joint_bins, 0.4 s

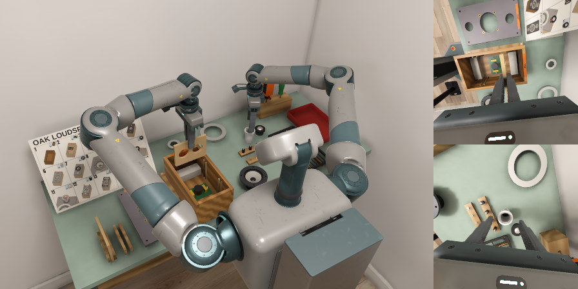R joints 108 39 -119 82 -73 75 -25, 691 -316 908, 0 0 -100, 89 -46 0, 75. L joints 114 21 -100 101 -69 85 -11, 562 45 1034, 0 0 -100, 100 5 0, 8. Torso joints 635. Base. Camera -396 460 1990, 64 -36 -68, -47 -88 2

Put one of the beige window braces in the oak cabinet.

128 128 128 128 128 128 128 149 128 128 128 128 128 128 128 11 128 128 128 128
